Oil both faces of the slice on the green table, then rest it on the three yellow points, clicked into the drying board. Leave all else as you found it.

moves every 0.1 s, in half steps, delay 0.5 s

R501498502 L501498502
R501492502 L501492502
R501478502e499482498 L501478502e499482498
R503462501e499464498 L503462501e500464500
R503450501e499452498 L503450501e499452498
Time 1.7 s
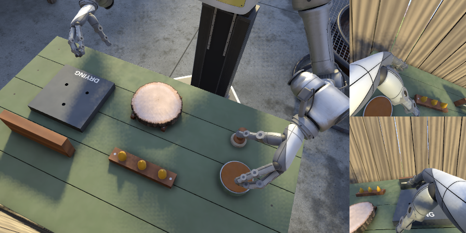C558 R436662421543565438439471427104t509490633i525612635m507613635r489613631e427627557 L547646314415551512507487599104t509510633i525388635m507387635r489387631e637668391

R501448502e496450498 L504448502e501452497
R501452502e497454499 L501452502e501456497
R501464502e502464499 L501464502e499460503
R501480502e503480498 L501482502e499476505
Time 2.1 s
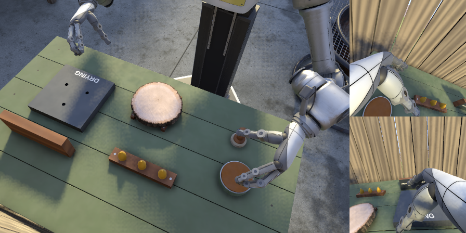C558 R436658421544565438439471427104t509490633i525612635m507613635r489613631e427623557 L547641313415551512507487599104t509510633i525388635m507387635r489387631e637664391

hold
hold
R503498501
hold
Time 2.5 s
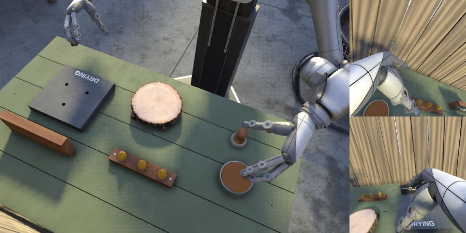C558 R436649421544565438439471426104t509490633i525612635m507613635r489613631e426615557 L547632314415551512507487599104t509510633i525388635m507387635r489387631e637656390

hold
B493501507
R501498502 B479503520
B465504533
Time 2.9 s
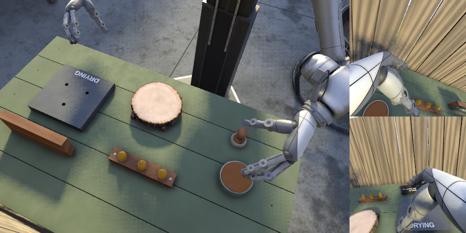C558 R436648421544565438439471427104t509490633i525612635m507613635r489613631e427613557 L547631314415551513507487599104t509510633i525388635m507387635r489387631e637653391

B461505536
B467504530
B483502516
hold
hold
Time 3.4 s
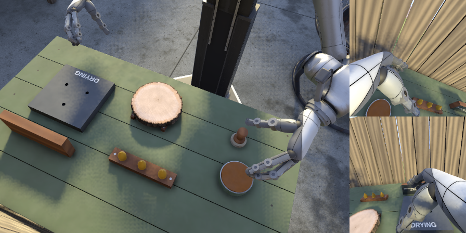C558 R439648419545565440440472425104t509490633i525612635m507613635r489613631e427613557 L552632315415552511504486599104t509510633i525388635m507387635r489387631e641653396

hold
hold
hold
hold
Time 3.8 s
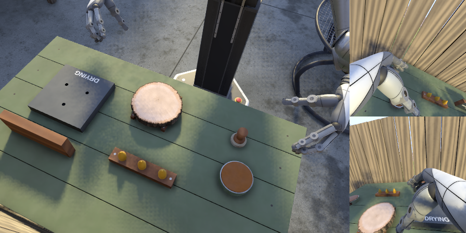C558 R455646424550565443447470420104t509490633i525612635m507613635r489613631e429613556 L577630329414551503496487599104t509510633i525388635m507387635r489387631e656653414

hold
L498500496
hold
hold
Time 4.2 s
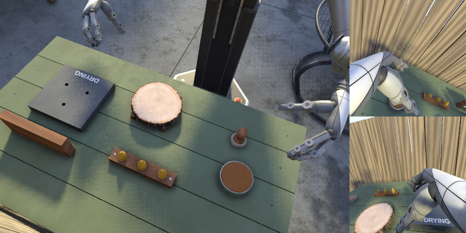C558 R452648421550565443447472420104t509490633i525612635m507613635r489613631e429613556 L574632326414551503496486599104t509510633i525388635m507387635r489387631e655653414

hold
Lr500507501
Lr499535497
Li501500500r499564471
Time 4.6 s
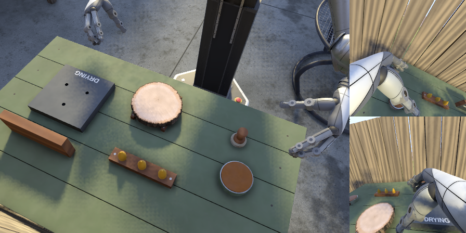C558 R453648422550565443447471420104t509490633i525612635m507613635r489613631e429613556 L574631327414551503496487599104t509510633i525388635m507387635r489387631e655653414

Lr501556448
Lr500528448
Lr501506474
Lr501502492
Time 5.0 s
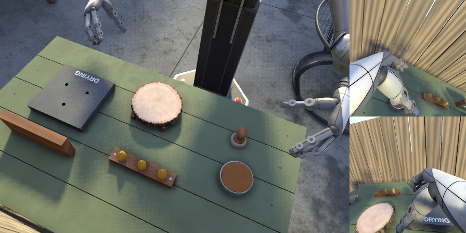C558 R453647422550565443447471420104t509490633i525612635m507613635r489613631e429613556 L575631327414551503496487599104t509510633i525388635m507387635r489392632e656653414

Lr500500496
L501502502
L499512503501498497500r500499498
L497532508504494489500e486512507
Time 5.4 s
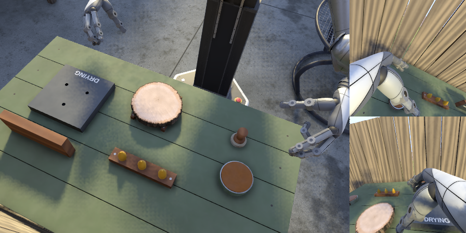C558 R453648422550565443447471420104t509490633i525612635m507613635r489613631e429613556 L574631327414551503496487599104t509510633i526388635m507387635r488457582e656653414

L495554513507490481500e475520512
L493574519508486474500e465528519
L490586527509482467500e454534524
L490590536509478463500e446538530
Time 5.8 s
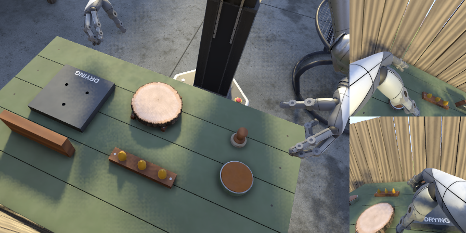C558 R453648422550565443447471420104t509490633i525612635m507613635r489613631e429613556 L574631327414551503496487599104t509510633i526388635m507387635r489457572e655653414

L493584545510474460500e441538534
L495574555508472461500e436538539
L495560564506470462500e434536542
L495542569504468465500e431532541
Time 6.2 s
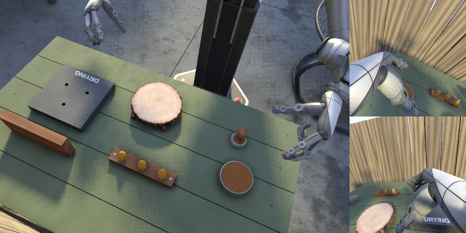C558 R453648422550565443447471420104t509490633i525612635m507613635r489613631e429613556 L574643329421561500487483598104t509510633i526388635m507387635r489457572e651657417

L495522571501466469500e433526540
L497508570499468474500e440520537
L497500563498472481500e446516532
L499494554498478486500e455512526
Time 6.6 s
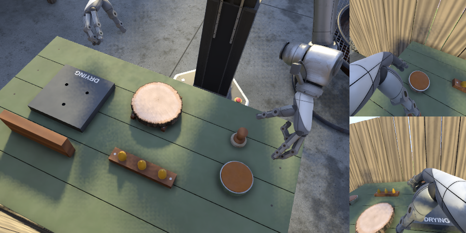C558 R453648422550565443447471420104t509490633i525612635m507613635r489613631e429613556 L573661338441580492465484592104t509510633i526388635m506387635r489457572e639666425

L500492542499482489500
L501494526499488494500
L501498513
hold
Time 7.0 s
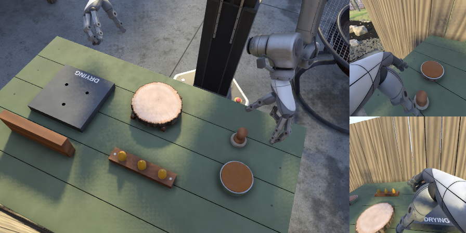C558 R453648422550565443447471420104t509490633i525612635m507613635r489613631e429613556 L573668352464591481441494581104t509510633i526388635m506387635r489457572e626671434

hold
hold
hold
L504498500
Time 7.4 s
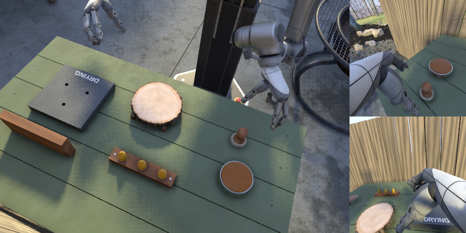C558 R453648422550565443447471420104t509490633i525612635m507613635r489613631e429613556 L572667361474593475431500572104t509510633i526388635m506387635r489457572e619673439

hold
L505498502
hold
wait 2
L498506496t500497501i500503501m500503500
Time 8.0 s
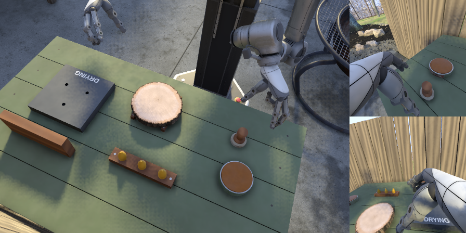C558 R453648422550565443447471420104t509490633i525612635m507613635r489613631e429613556 L573667361474593475430500572104t509510633i526388635m506387635r489457572e619673439

L495512494t500494502m500502501r500500499
L492514493t500490502i500505501m500504500r500499497
L493514494t500498500i500501500r500499500
L495514494t500499499i500502499m500504499r500500501
L494514492t500500499i500503499m500505500
